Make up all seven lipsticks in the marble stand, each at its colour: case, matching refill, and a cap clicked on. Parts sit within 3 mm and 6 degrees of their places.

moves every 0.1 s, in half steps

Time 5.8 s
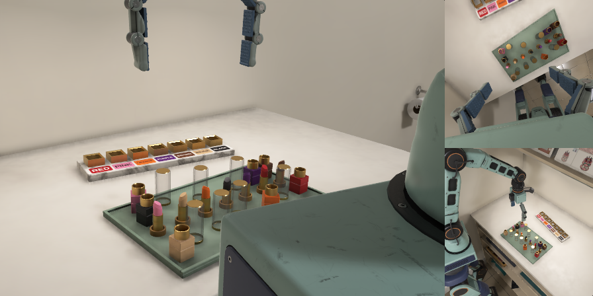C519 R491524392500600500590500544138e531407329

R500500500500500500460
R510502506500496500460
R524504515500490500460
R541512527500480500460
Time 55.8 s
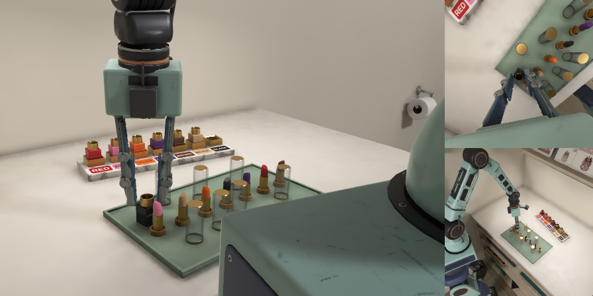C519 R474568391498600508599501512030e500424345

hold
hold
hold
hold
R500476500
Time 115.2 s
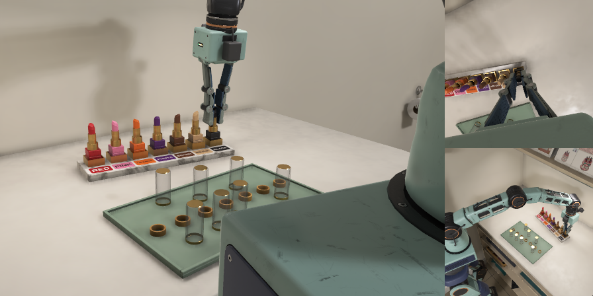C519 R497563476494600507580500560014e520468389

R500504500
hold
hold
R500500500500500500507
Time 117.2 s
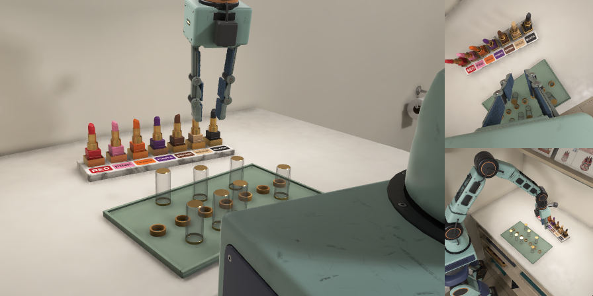C519 R495549434494598520594499534032e518424358

R495512398506520500500
R495512398506522500500
R493514398504522502500
R493514400504522502500
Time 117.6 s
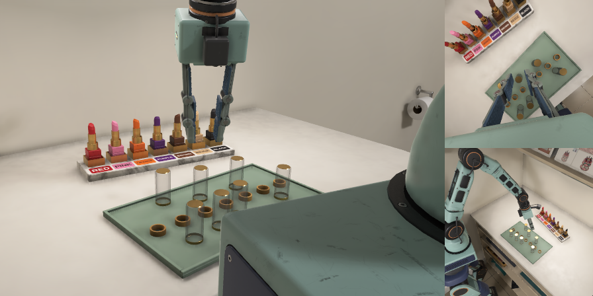C519 R494552412497596526598499518032e514416343

R495514402506520502500
R493516400506520502500
R493518400506522502500
R493518404506522500500
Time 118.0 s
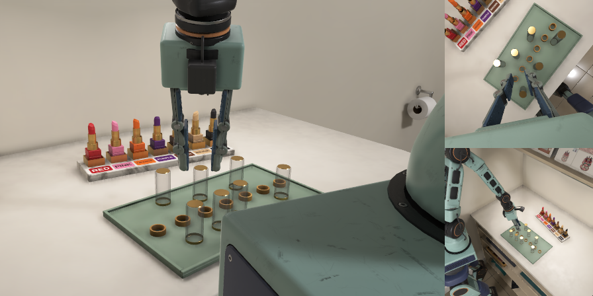C519 R492555390499595532600500502032e507413327

R494518420506516500500
R494518438504510500500
R497516462
R499512482498502500500
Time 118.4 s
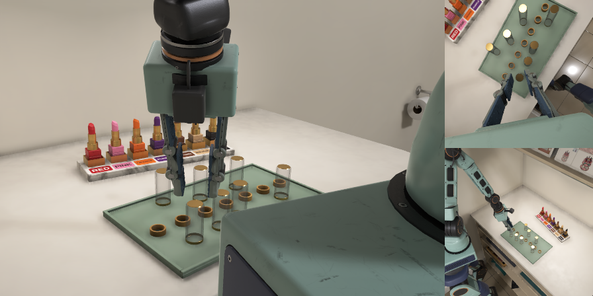C519 R492559379502594534600500495032e500415315

hold
hold
hold
hold
hold
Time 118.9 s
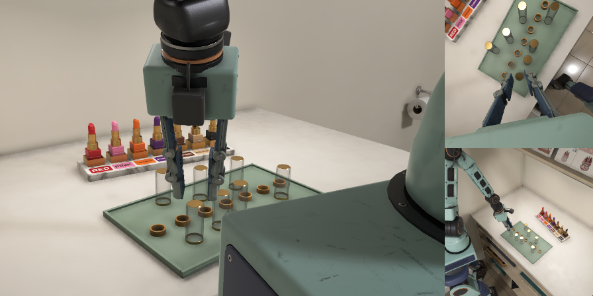C519 R492559378502594534600500495032e500415316

R498508500
R498518500
R500528500
R500530500
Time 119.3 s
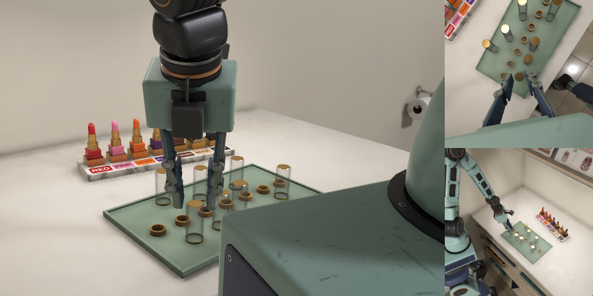C519 R492564378502594534600500495032e497417319

R500524500
R500514500
R500506500
R500502500
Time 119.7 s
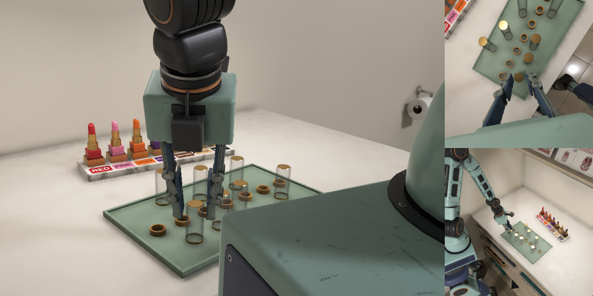C519 R492567378502594534600500495032e494419322

hold
hold
R500500500500500500489
hold
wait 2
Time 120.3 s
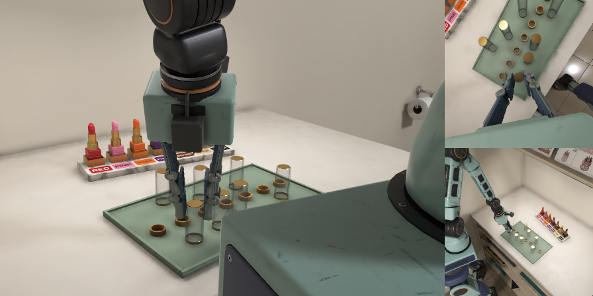C519 R492567378502594534600500495024e494419322

hold
hold
R492478508500498500500
R483456521500494500500
R467444541500492500500
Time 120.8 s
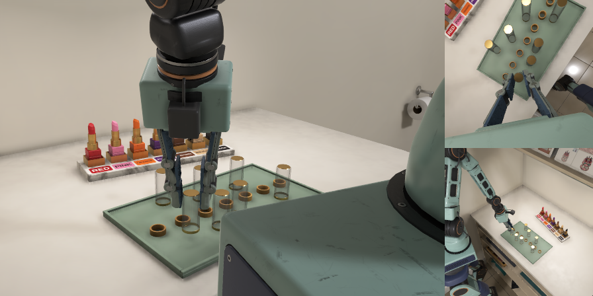C519 R490563380501594534600500496024e498417320

R450444564500488500500
R438450576500486500500
R438460578502488500500
R434464582502488500500
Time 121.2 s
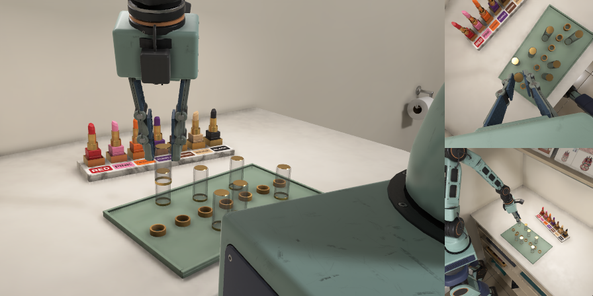C519 R477551395498594534600500506024e501416323

R432468584500486502500e487518536
R432472584500486502500e483522543
R434476582502486502500
R432478584502486502500
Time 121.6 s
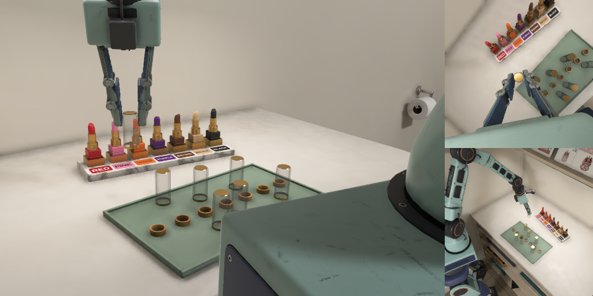C519 R463544414495594533599500516024e497420332

R432480584502486502500
R432484586502488502500
R432488582502488502500
R442494570502488502500
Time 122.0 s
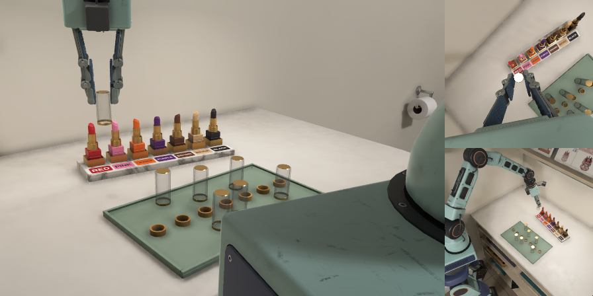C519 R450541430492594533597500524024e492430344

R456498555502492502500
R473502535502496502500
R484504516
R494504506
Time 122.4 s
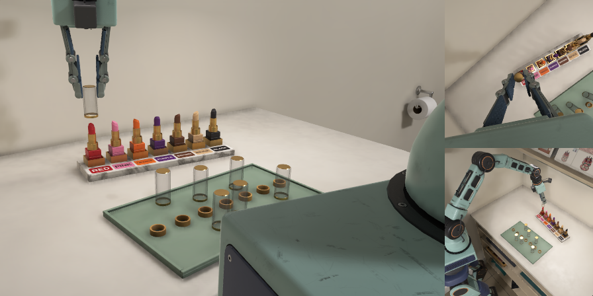C519 R441541440489594533596501529024e489436350

hold
hold
hold
hold
R500508500
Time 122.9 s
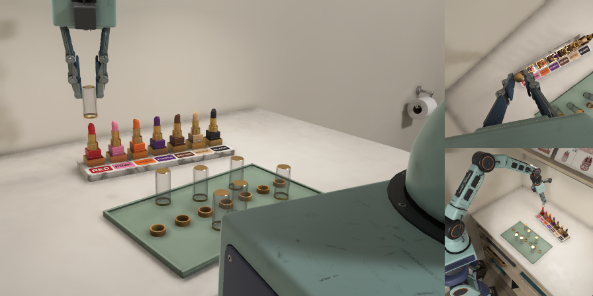C519 R441542440489594533596501529024e489436350

R500518500
R500532500
R500540500
R500540500
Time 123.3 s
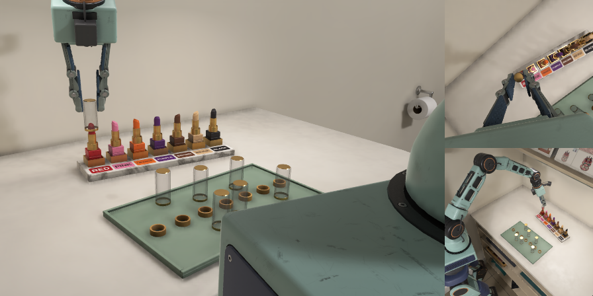C519 R441549440489594533596501529024e488439352

R500534500
R500526498
R500522498
R500518500
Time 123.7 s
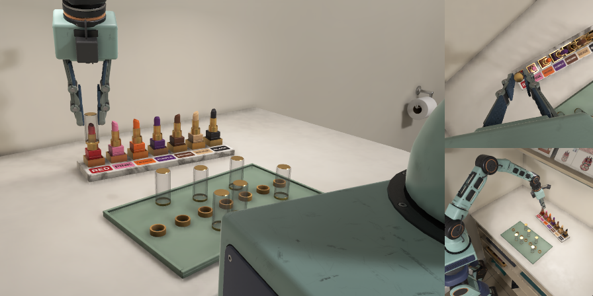C519 R441554440489594533596501529024e487442353

R500514500500500500492
R500510500
R500506500
hold
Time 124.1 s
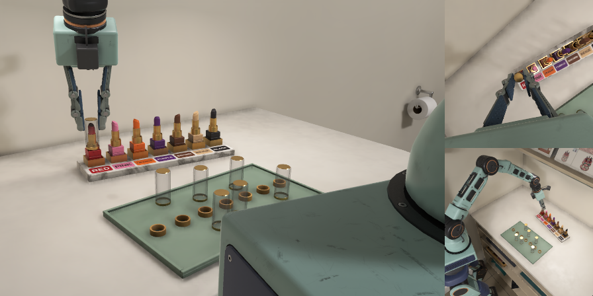C519 R441557440489594533596501529024e486443354

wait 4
R500510500
R500520500
R500530500
R500538500
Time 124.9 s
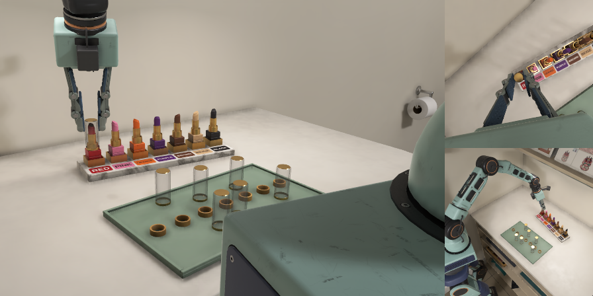C519 R441557440489593534596501529024e486444354

R500538498
hold
hold
R500510498
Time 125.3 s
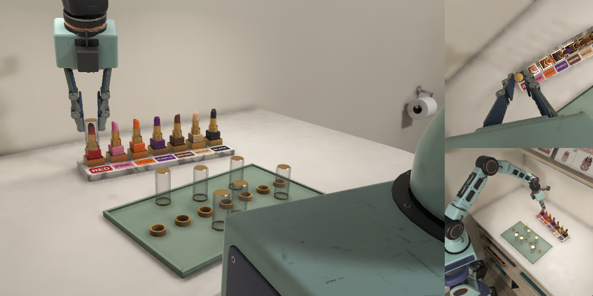C519 R441557441489593535596501529023e486444354

R500486498
R500482498
R500484498
hold
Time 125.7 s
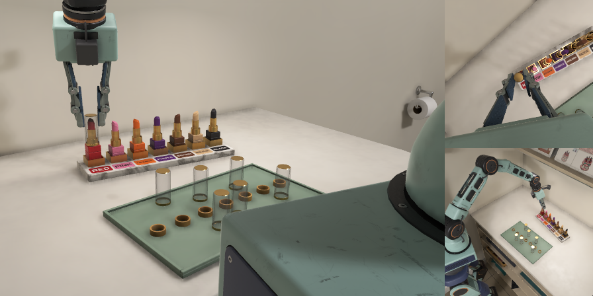C519 R441555440489594533596501529023e486442354

hold
hold
R500504498
R502510498
R502512500
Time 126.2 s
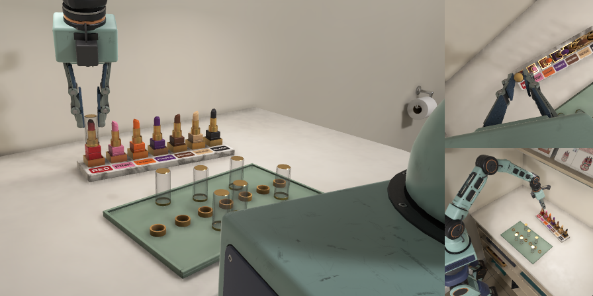C519 R441556440489594533596501529023e486442354

R502510500
R500506500
R500504498500500500510
R500502498500500500505
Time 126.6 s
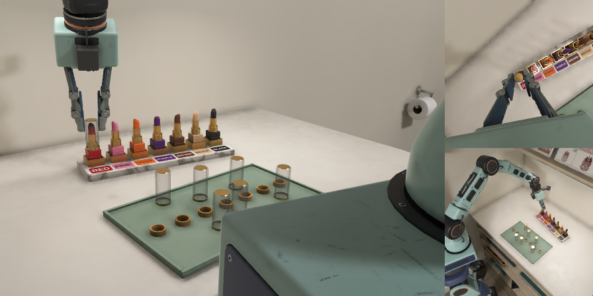C519 R441557440489594533596501529023e486443354

hold
hold
R502496502
R502478502
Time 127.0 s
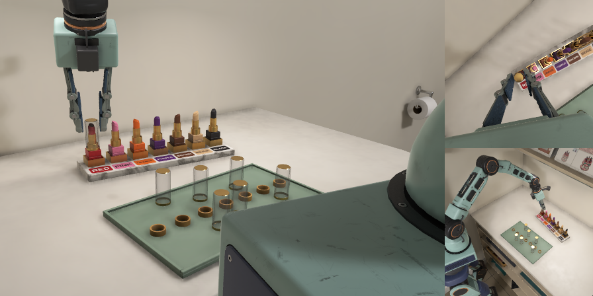C519 R441557440489594533596501529029e486443354

R502458498
R514442486500496500500
R529440471498490500500
R549462455498486500500
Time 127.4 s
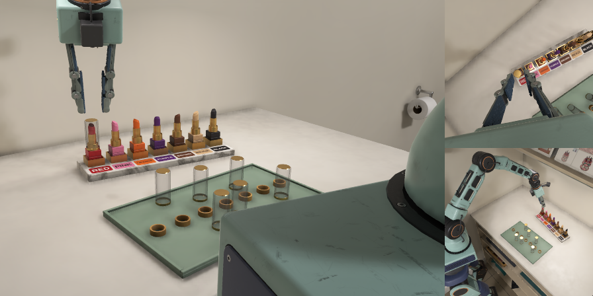C519 R444546437488594533595501532029e492434350

R562492444500484498503
R568514438500482498500
R568520436500482500500
R568526438498484500500
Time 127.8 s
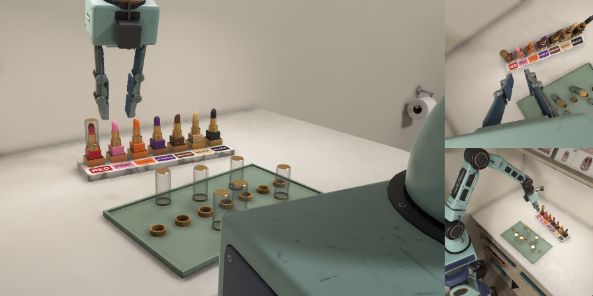C519 R458547424484594531590501544032e503423345

R566528438498484498500
R564532440498482498500
R560536442498482500500
R551534452498486500500
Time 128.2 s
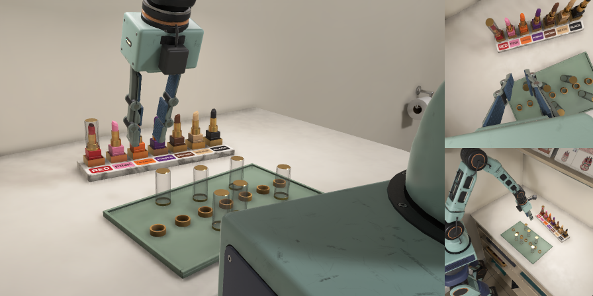C519 R472554411480594529583501556032e514418346

R537530463500490500500
R521524477500494498500
R512516492
R504508498
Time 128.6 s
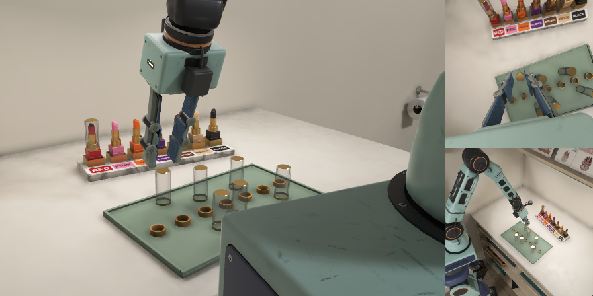C519 R478559406479594528580500560032e518418348

R502502500498500500500
R500500500
hold
hold
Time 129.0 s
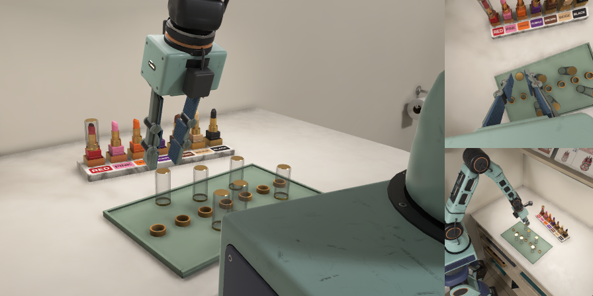C519 R478559406479594527580500560032e518418349

hold
R500508500
R500518500
R500528500
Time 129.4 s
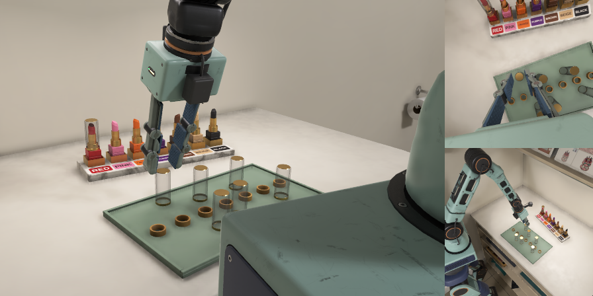C519 R478562406479594527580500560032e518419350

R500530500
R500524500
R500514500
R500508500
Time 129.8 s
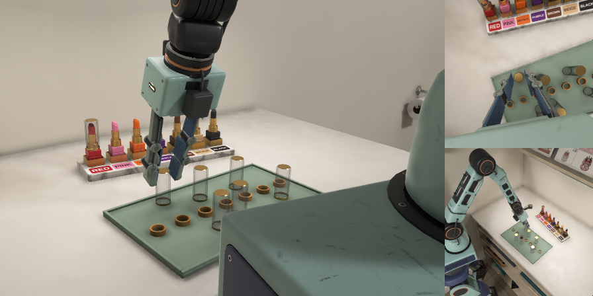C519 R478566406479594527580500560032e516422354

hold
hold
R500500500500500500489
hold
hold
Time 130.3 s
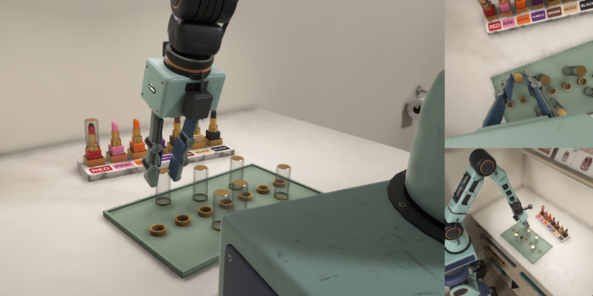C519 R478567406479594527580500560029e516422355

hold
hold
hold
R492484512500492500500
R483466529500484500500
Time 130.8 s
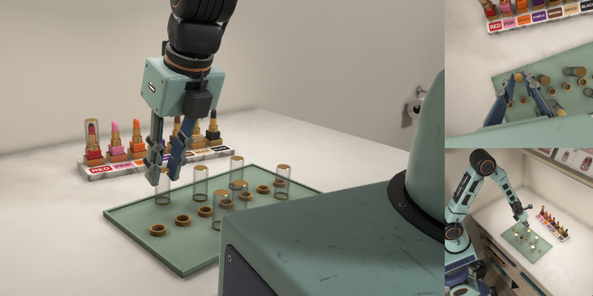C519 R478565407478594527579500562024e517422354

R469454549500476500500
R460452561500468500500
R454452569500464502500
R454452573500464502500e523520535
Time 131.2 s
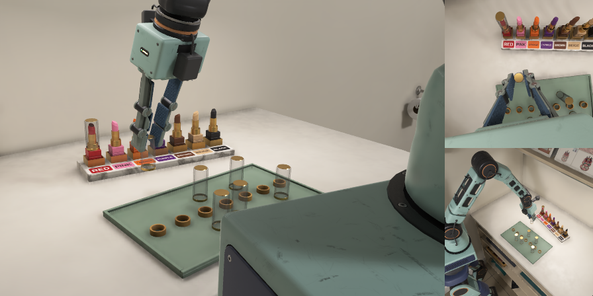C519 R471556417474594522566500575024e523423358

R454454573500464502500
R450458571502464502500
R452462573502464502500
R452464573502466502500
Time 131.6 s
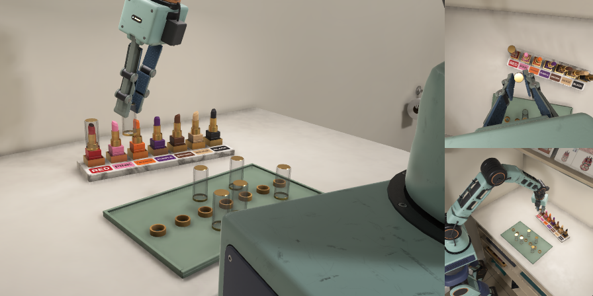C519 R459545435468594513539500592024e525430368

R458472565502470500500
R465482551502478500500
R477492533502488502500
R486500516
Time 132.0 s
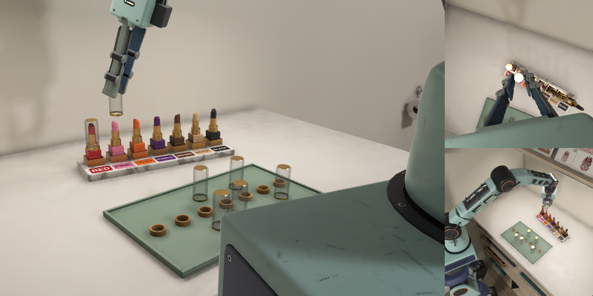C519 R452541446466594508523500597024e523440376

R496502506
hold
hold
R500500500
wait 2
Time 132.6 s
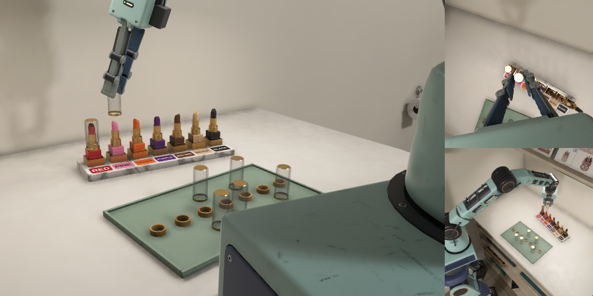C519 R451541447466594508523500597024e522441376

R498508500
R498520500
R500532500
R500540500
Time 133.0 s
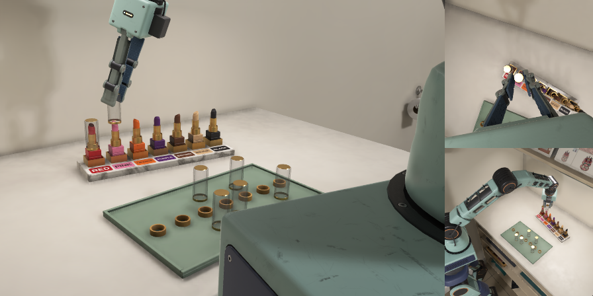C519 R451545447466594508523500597024e522442377

R500540500
R500536500
R500526500
R500520500
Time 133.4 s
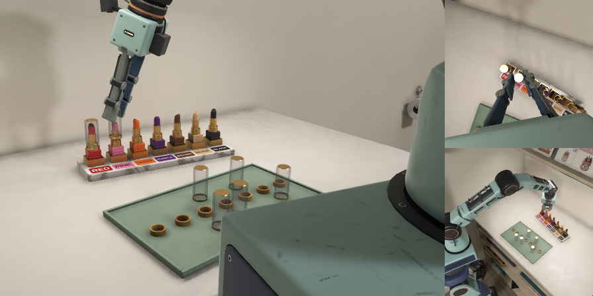C519 R451553447466594508523500597024e521446379

R500518500
R500516498500500500490
R500510500
R500506500
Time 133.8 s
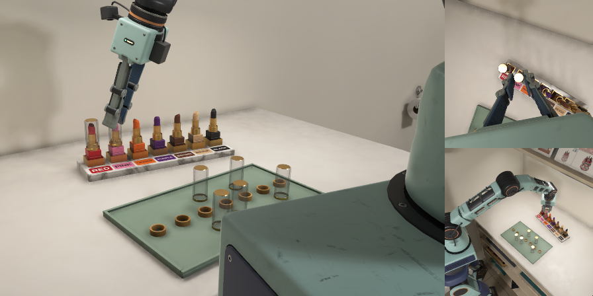C519 R451556447466594508523500597024e521447380

hold
hold
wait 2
R500510500
R500520500
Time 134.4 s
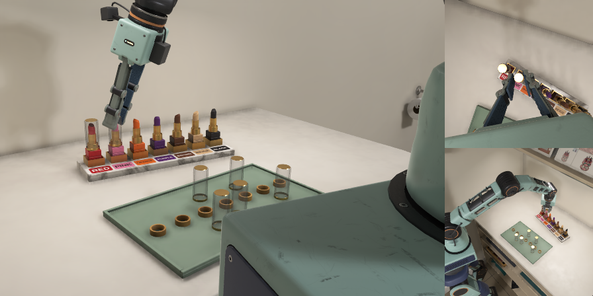C519 R451557447466594509523500597024e521448380

R500530500
R500538500
R502538500
hold
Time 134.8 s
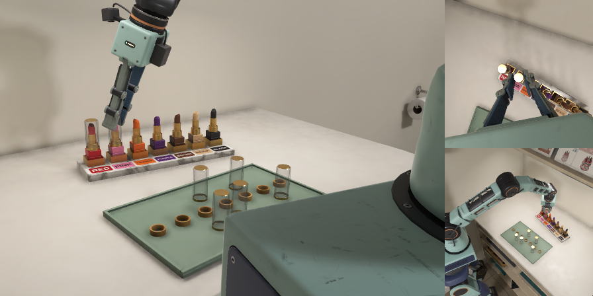C519 R451557447464593509523499597024e521448381

hold
R502510498
R502486498
R500482498
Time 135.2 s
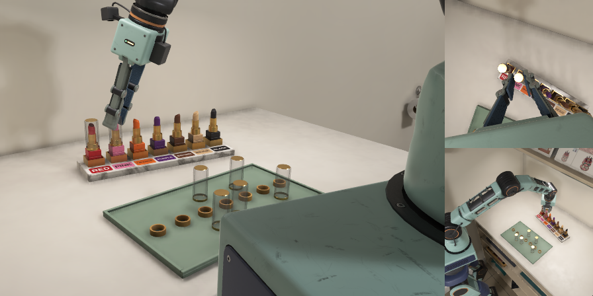C519 R451556447466594508523500597024e521447380

R500484500
hold
hold
hold
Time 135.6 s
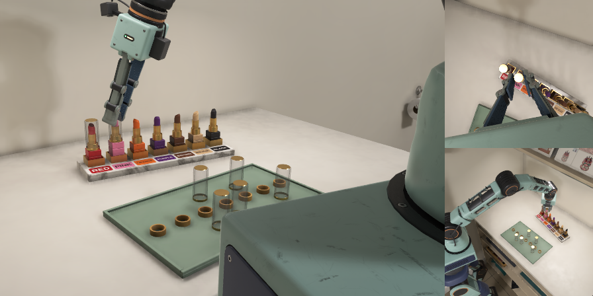C519 R451555447466594508523500597024e521447380

R500504500
R500510500
R500512500
R500508500
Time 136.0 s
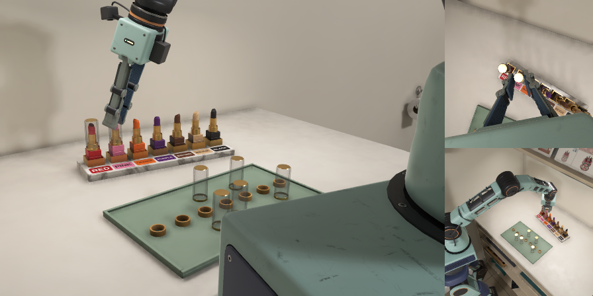C519 R451557447466594508523500597024e521447380

R500506500
R500504500500500500510
R500502500500500500505
hold
